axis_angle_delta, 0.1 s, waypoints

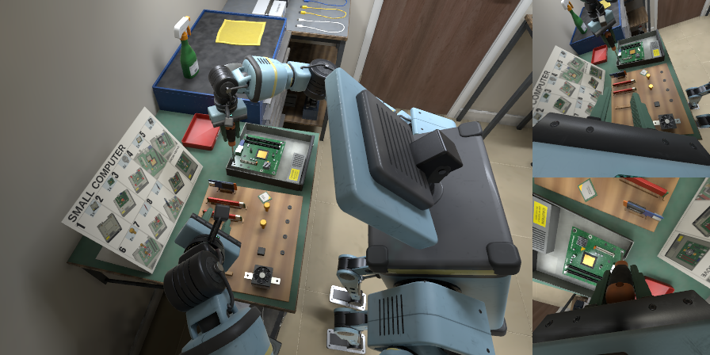R 618 -253 172, -2 3 -100, 83 56 0, 33. L 528 133 325, 16 -79 -59, -87 17 -47, 35. Base. Camera 365 417 911, 11 -57 -81, -98 -20 0

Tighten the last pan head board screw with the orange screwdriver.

right position: 0.1 0.0 0.0; rotation: -0.01 0.00 1.00 16.1; gripper: 0.0
left position: 0.0 0.0 0.1; rotation: -0.62 -0.65 -0.44 0.4
base: 0.0 0.0 0.0
